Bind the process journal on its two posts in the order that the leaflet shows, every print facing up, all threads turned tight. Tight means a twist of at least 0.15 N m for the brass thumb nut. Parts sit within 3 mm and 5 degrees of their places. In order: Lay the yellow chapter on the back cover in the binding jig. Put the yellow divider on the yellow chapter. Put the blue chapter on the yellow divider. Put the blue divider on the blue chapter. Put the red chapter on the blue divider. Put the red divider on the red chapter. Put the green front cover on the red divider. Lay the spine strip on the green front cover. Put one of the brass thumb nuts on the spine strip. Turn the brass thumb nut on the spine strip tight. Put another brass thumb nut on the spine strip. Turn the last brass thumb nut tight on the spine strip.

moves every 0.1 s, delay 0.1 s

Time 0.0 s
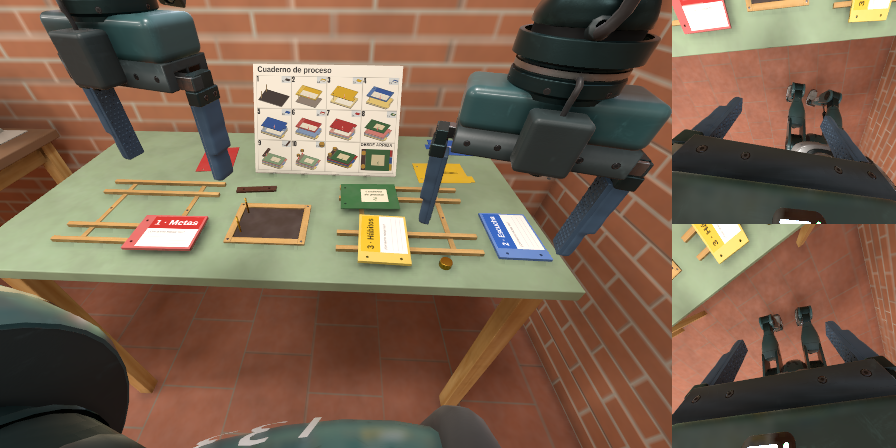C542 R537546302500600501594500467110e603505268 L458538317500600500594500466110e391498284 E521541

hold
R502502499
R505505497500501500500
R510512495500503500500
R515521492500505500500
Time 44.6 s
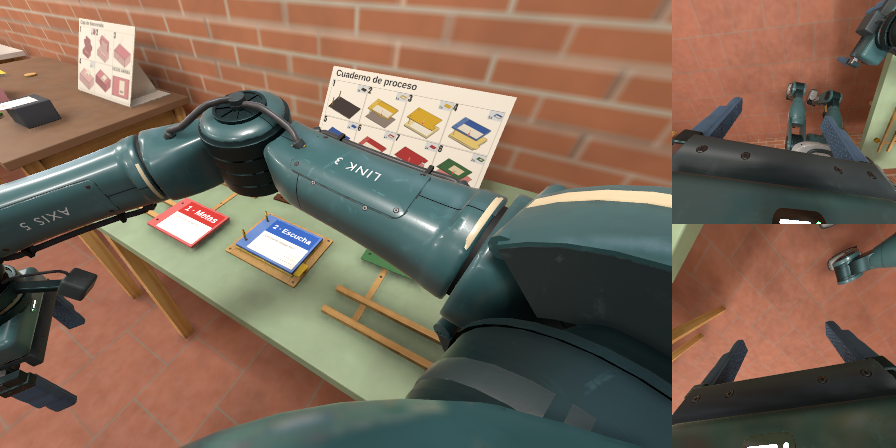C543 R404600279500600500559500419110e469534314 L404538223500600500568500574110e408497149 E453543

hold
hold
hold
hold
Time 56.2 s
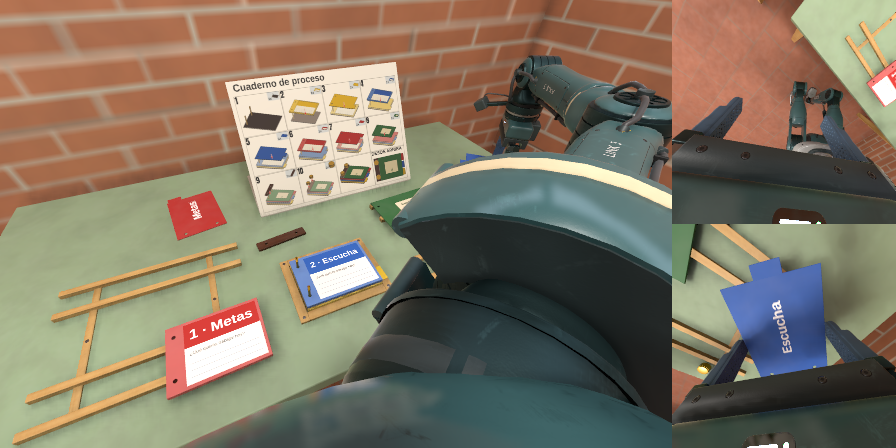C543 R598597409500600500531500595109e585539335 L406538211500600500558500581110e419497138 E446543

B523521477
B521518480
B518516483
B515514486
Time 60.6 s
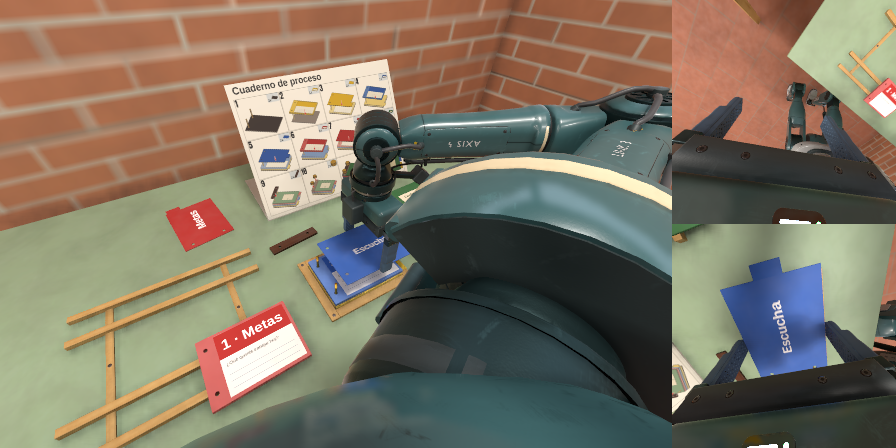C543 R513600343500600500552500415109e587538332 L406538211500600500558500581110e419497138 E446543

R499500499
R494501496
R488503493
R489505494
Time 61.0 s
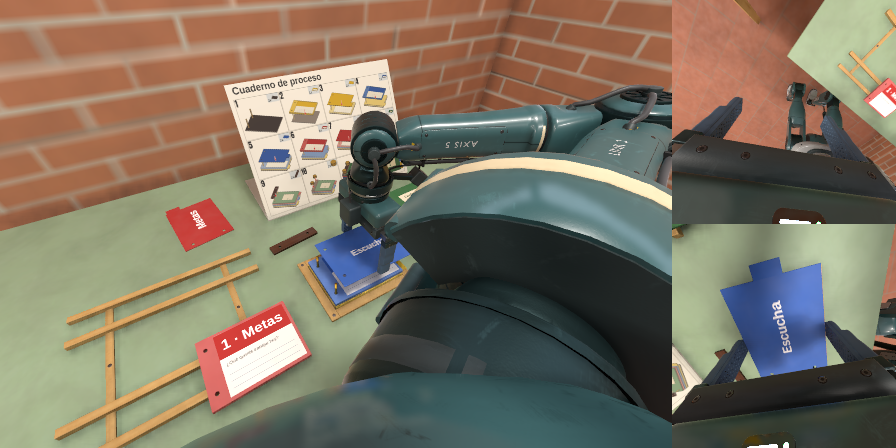C543 R510601341500600500552500415109e585538335 L406538211500600500558500581110e419497138 E446543

R492505496
R496503497
hold
hold
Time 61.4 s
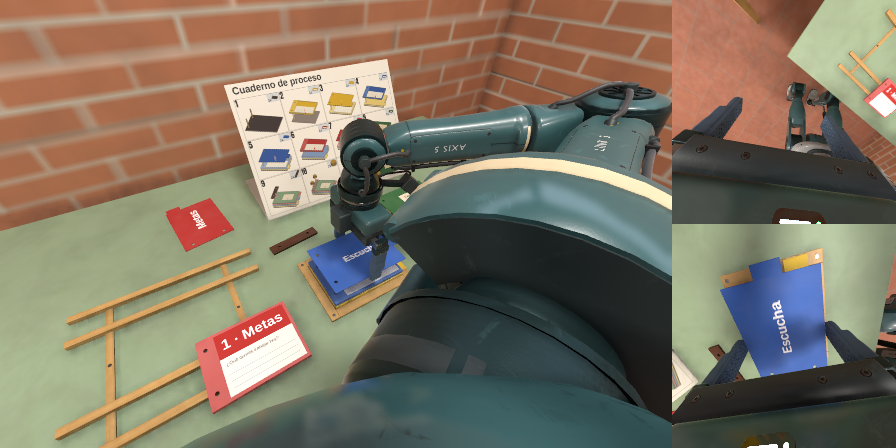C543 R508602340500600500552500415109e583538336 L406538211500600500558500581110e419497138 E446543

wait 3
R500503500
R500505500
R500508500
R500511500
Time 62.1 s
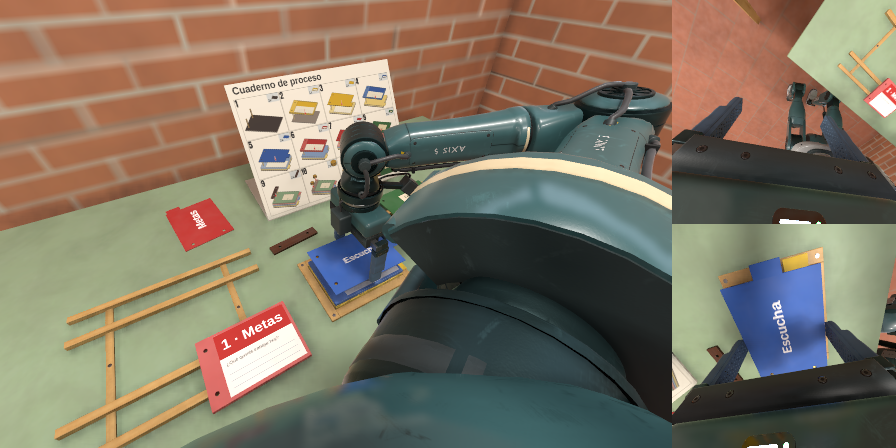C543 R508604340500600500552500415109e583538337 L406538211500600500558500581110e419497138 E446543

R500512500
R501511500
R500508500
R500505500
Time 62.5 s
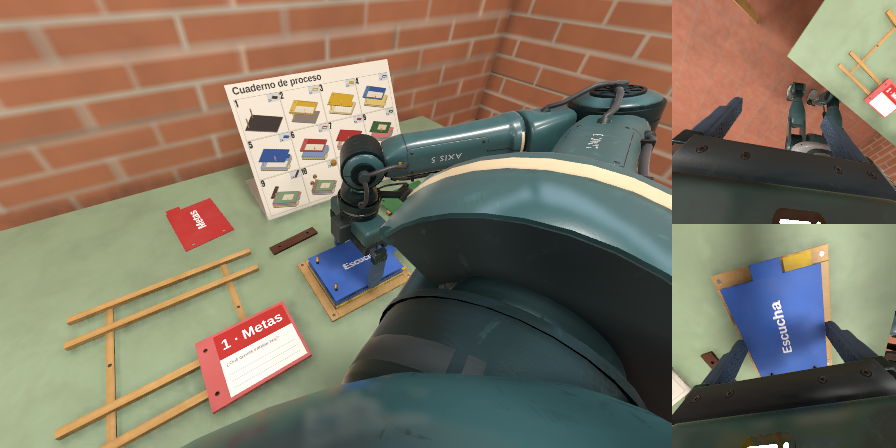C543 R508609340500600500552500415109e582538337 L406538211500600500558500581110e419497138 E446543

hold
hold
hold
R500500500500500500510
hold
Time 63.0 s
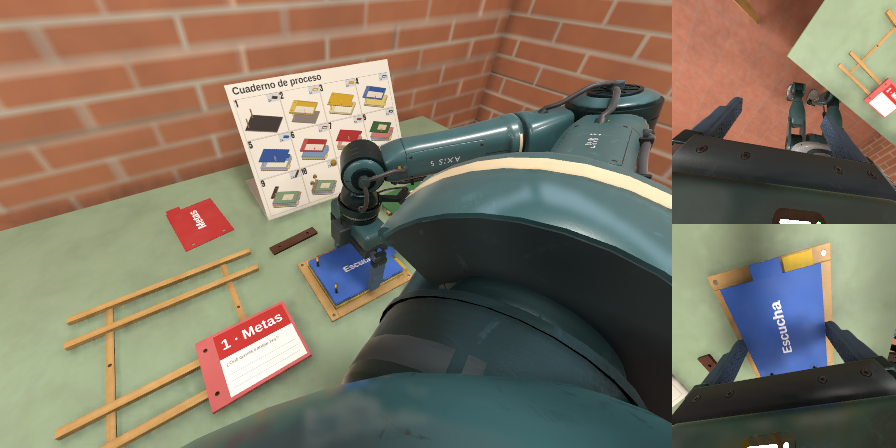C543 R508609340500600500552500415109e582538337 L406538211500600500558500581110e419497138 E446543

hold
hold
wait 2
R500497501
R499493501
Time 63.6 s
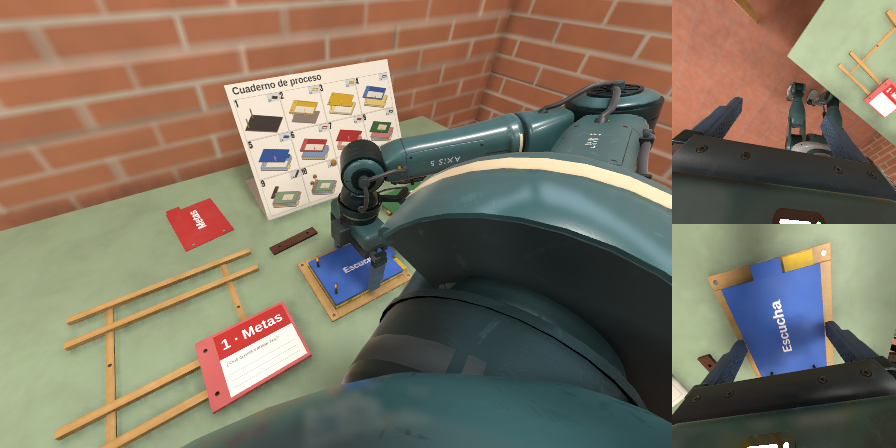C543 R508609340500600500552500415110e582538337 L406538211500600500558500581110e419497138 E446543

R499487501
R500482500
R500482500
R500486500
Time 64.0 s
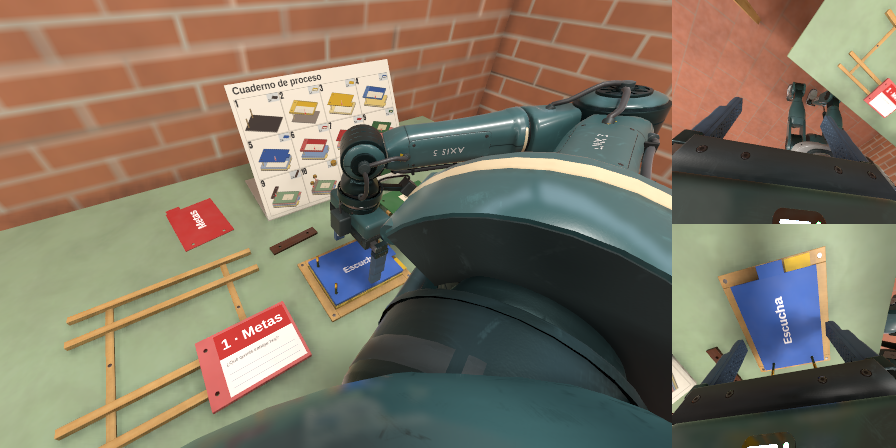C543 R508602340500600500552500415110e583538337 L406538211500600500558500581110e419497138 E446543

R500492500
hold
hold
hold
R495500495
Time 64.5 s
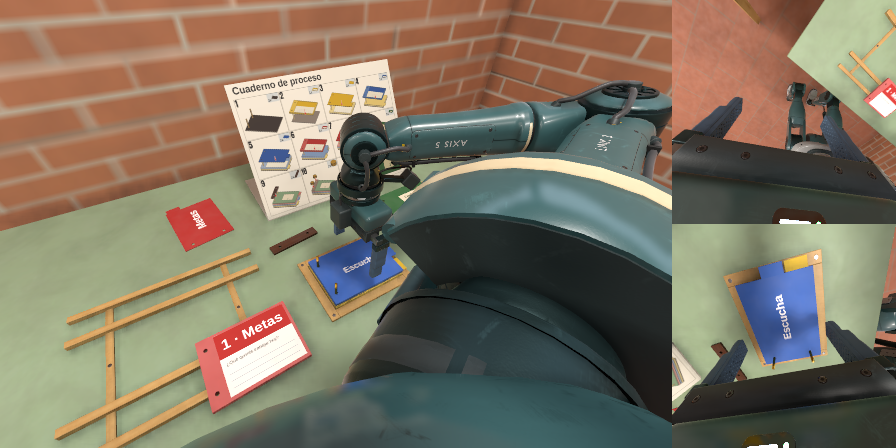C543 R508600340500600500552500415110e583538336 L406538211500600500558500581110e419497138 E446543

R488499488
R480497479
R473496472
R466496464
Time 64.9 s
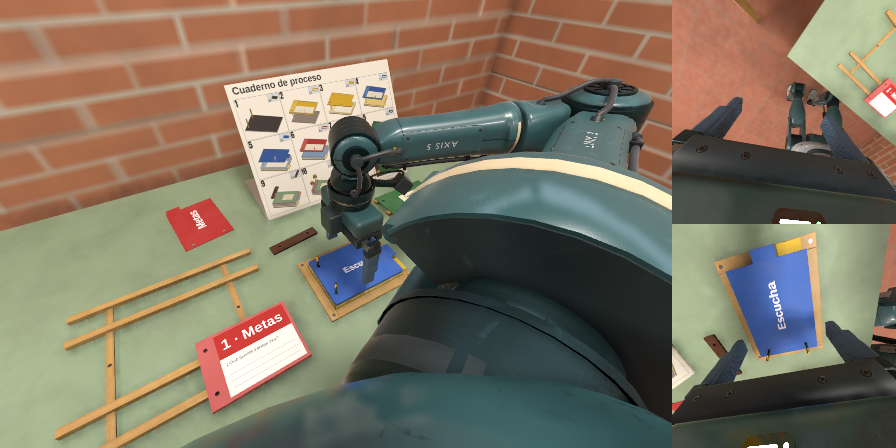C543 R502599333500600500552500415110e574539343 L406538211500600500558500581110e419497138 E446543

R461497459500499499500e440501534 Le500500499
R458498457
R459498458
R463499460
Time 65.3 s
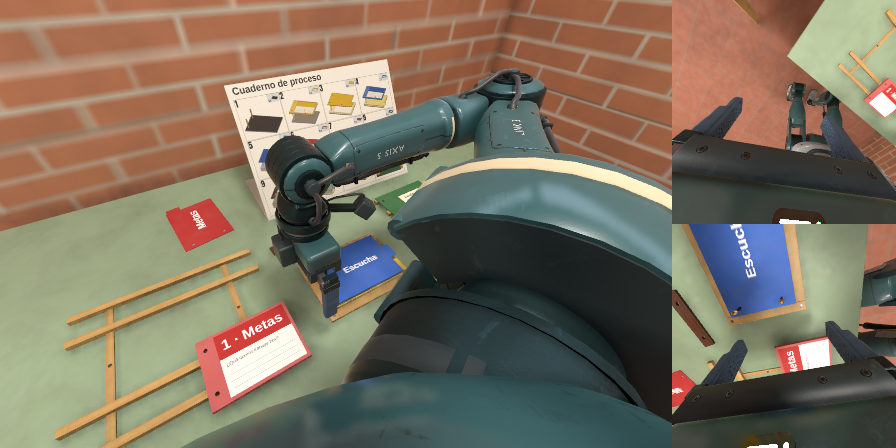C543 R485598315501600500553500415110e544540356 L406538211500600500558500581110e419497138 E446543

R468499466
R475500473e453499502
R481500479500499501500
R487500487
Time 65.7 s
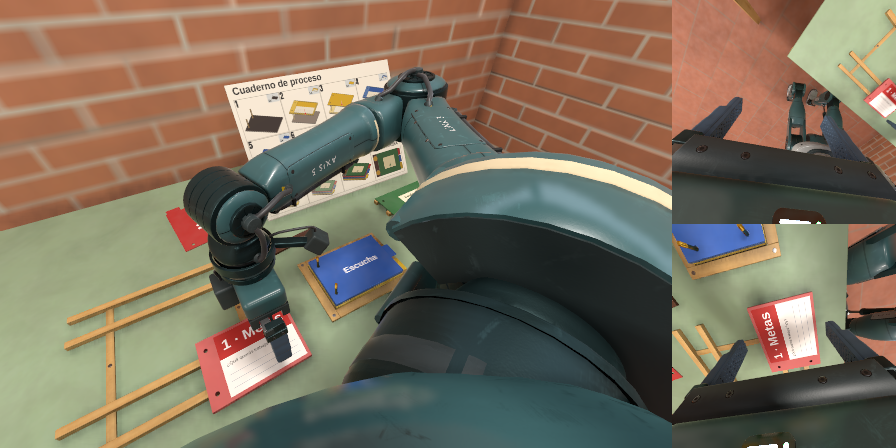C543 R473598301501600500553500415110e521540356 L406538211500600500558500581110e419497138 E446543

R492500493
R497500497
R499500499
hold
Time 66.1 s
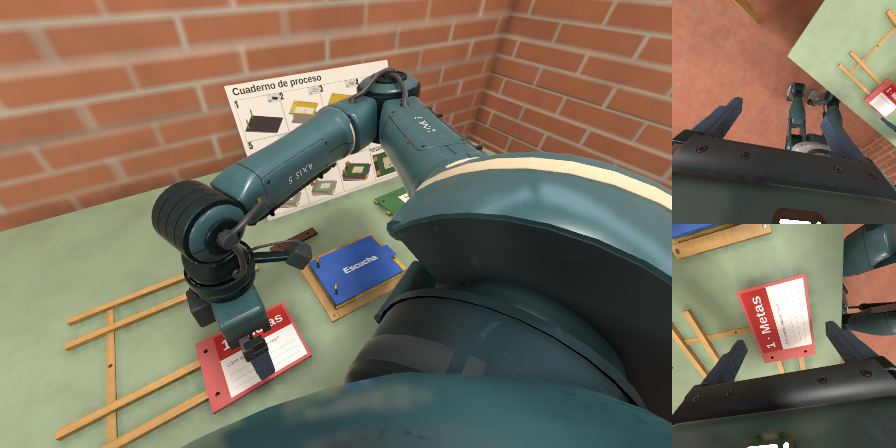C543 R470598298500600501554500416110e517540356 L406538211500600500558500581110e419497138 E446543

hold
R498503501500500495500
R495507503500500490500
R493512503499500489500
R494515503499500490500
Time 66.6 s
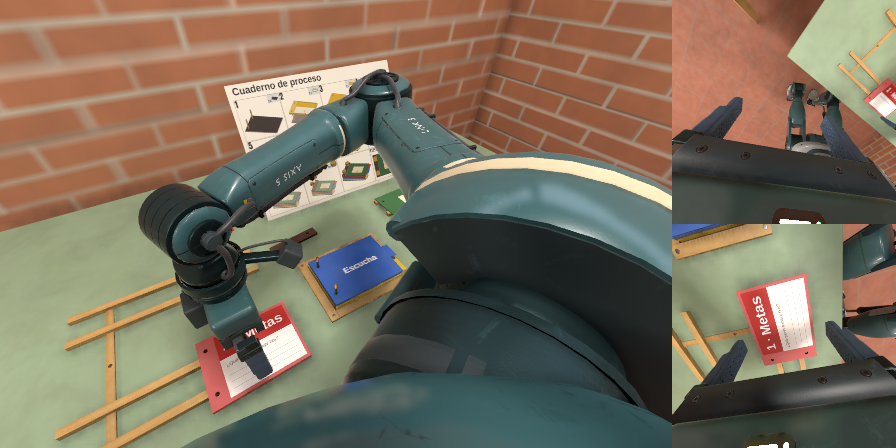C543 R468601299512599500553494416110e512541355 L406538211500600500558500581110e419497138 E446543

R497515502500500493500
R499514502501499496500
R499514501
R500514500500500500500
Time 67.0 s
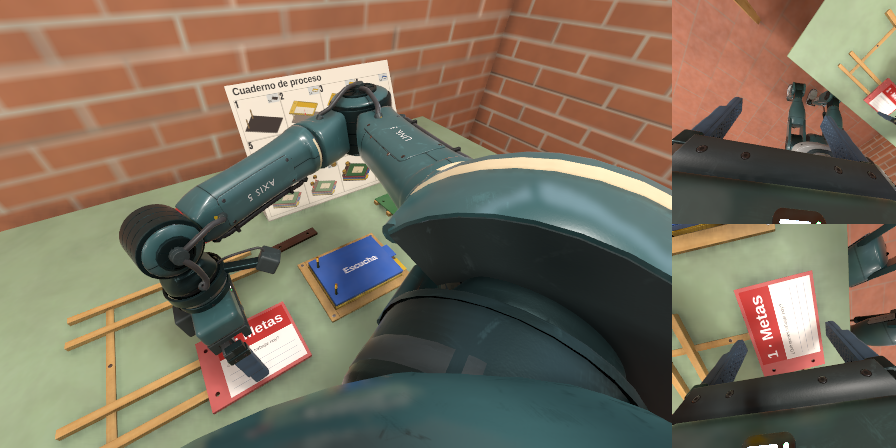C543 R467607300519598501553490416110e508545353 L406538211500600500558500581110e419497138 E446543

R501510499
R501504498
R501500497
R501500497501500501500
